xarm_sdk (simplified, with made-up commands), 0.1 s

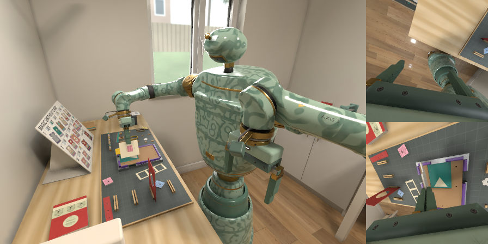R 453 -273 123, 6 36 -93, -12 -92 -36, 2. L 336 319 250, -1 0 -100, -1 -100 0, 110. Base. Camera 664 515 555, -52 -76 -39, -83 56 1
right.set_servo_cartesian([453.2, -273.1, 123.1, -158.7, -0.8, -7.8])
right.set_gripper_position(14)
left.set_servo_cartesian([335.8, 319.1, 250.1, 179.8, 0.5, -0.5])
left.set_gripper_position(850)
base.move(0.0, 0.0, 0.0)

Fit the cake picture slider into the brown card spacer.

right.set_servo_cartesian([459.3, -281.4, 118.6, -157.9, -0.6, -10.1])
right.set_gripper_position(0)
left.set_servo_cartesian([335.6, 319.3, 250.0, 179.8, 0.5, -0.5])
